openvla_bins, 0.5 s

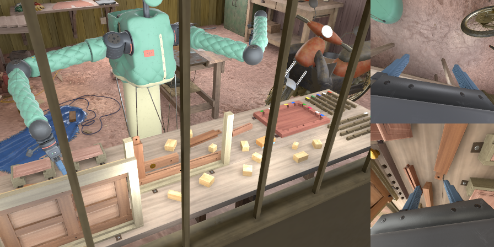R -551 208 1416, 31 87 38, -55 -16 82, 57. L 520 -560 2286, 0 84 54, 86 -28 43, 110. Base. Camera 1038, 0 -84 -54

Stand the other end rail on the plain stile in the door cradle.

59 147 129 176 178 130 133 128 128 128 128 128 128 255 128 128 128
